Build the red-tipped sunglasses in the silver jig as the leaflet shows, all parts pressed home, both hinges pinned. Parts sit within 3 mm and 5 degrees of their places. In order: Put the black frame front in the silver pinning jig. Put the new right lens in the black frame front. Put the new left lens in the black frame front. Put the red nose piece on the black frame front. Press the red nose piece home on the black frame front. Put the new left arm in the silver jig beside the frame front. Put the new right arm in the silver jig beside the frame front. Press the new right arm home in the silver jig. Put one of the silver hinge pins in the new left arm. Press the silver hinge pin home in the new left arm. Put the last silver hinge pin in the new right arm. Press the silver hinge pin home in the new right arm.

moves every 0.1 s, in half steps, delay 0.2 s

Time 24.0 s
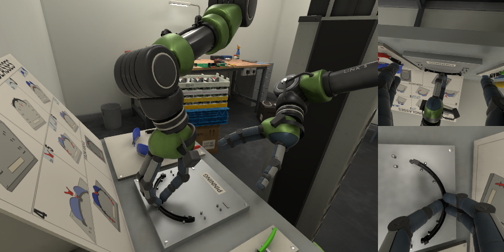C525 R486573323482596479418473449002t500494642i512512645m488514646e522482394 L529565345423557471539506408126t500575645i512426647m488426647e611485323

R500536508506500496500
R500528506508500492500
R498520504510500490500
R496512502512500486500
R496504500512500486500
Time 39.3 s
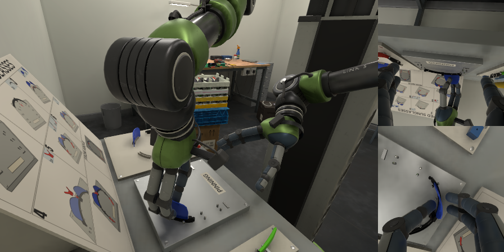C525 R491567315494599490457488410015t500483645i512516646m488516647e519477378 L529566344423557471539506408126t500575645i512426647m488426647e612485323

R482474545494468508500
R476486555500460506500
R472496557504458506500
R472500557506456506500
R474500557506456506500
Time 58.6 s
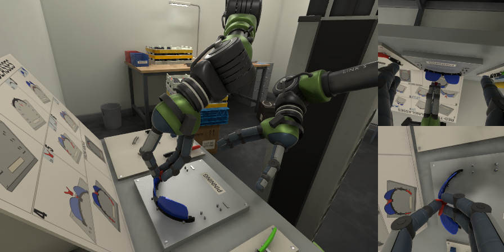C525 R485561328472596490583529547000t500492646i512509647m488508647e535485419 L529566344423557471539506408126t500575645i512426647m488426647e612485323

R502508500
hold
hold
hold
hold
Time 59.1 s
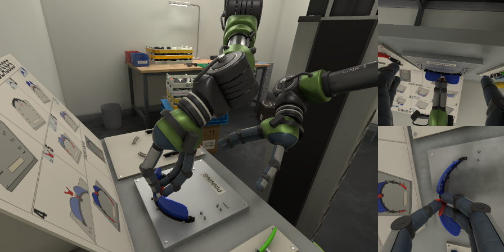C525 R486566323472596490583529548000t500493646i512509647m488508647e534486415 L529566344423557471539506408126t500575645i512426647m488426647e612485323

R502502500498508510500
R502506500497516520500
R504508500495516522500
R502506500497512516500
R502504500
hold
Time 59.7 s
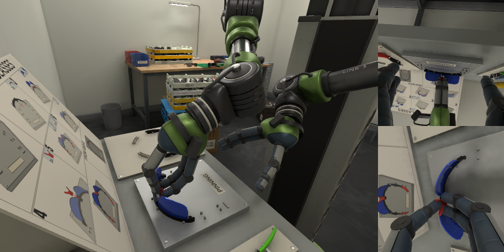C525 R486567323463592491583538541000t500492646i512509647m488508647e534486413 L529566344423557471539506408126t500575645i512426647m488426647e612485323

hold
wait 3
R500502500
R500504500
R500506502
R502504502
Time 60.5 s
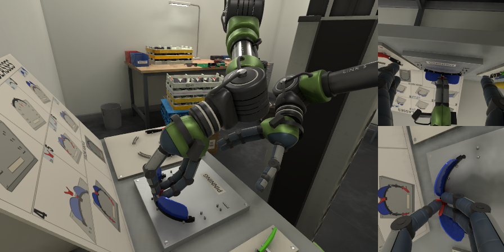C525 R486567323461592491583539539000t500493646i512509647m488508647e534486411 L529566344423557471539506408126t500575645i512426647m488426647e612485323

R502504502
hold
hold
hold
R500502502
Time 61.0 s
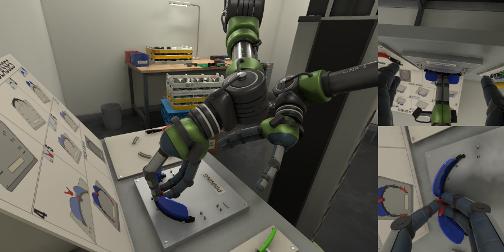C525 R486569323461592491583539539000t500493646i512509647m488508647e533485411 L529566344423557471539506408126t500575645i512426647m488426647e612485323

R500508502
hold
hold
Ri500495498
Rt500505498
hold
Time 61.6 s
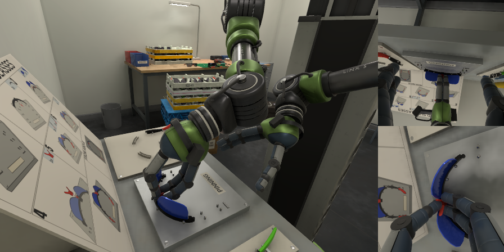C525 R486570323461592491583539539000t500493645i512508646m488507647e533485410 L529566344423557471539506408126t500575645i512426647m488426647e612485323

Rm500497499
hold
Ri500495497
Rt500503499i500497499m500498500
Rt500501500i500500501m500501500
Rt500498500i500502500m500502500
Rt500497500i500503500m500503500
Rt500496500i500504500m500504500
Rt500492500i500508500m500508500
Ri500505500m500508500
hold
Rm500502500
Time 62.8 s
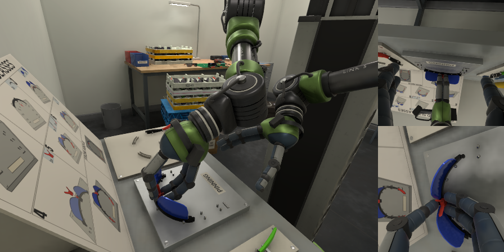C525 R486570323461592491583539539008t500488646i512513647m488512647e533485410 L529566344423557471539506408126t500575645i512426647m488426647e612485323

hold
Rm500499500
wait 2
R502492504498492488500
R504486506497484480500
R510482512495482476500
R516482513495484482500
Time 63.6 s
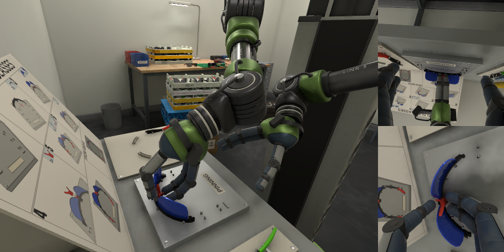C525 R486569323464593490583537541016t500483646i512516647m488516647e533485411 L529566344423557471539506408126t500575645i512426647m488426647e612485323

R518490513
R516500509
R510508506
R506514504500500498500
R504514504
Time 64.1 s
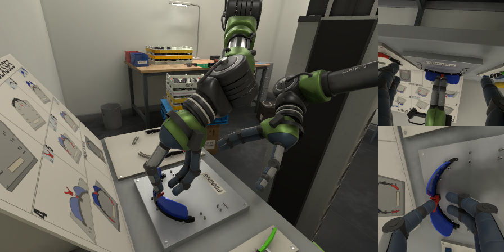C525 R489567325474596485583530547016t500483646i512516647m488516647e535485419 L529566345423557471539506408126t500575645i512426647m488426647e612485323

R502516504
R502518506500500500500
R502520506
R504522506
R502524506
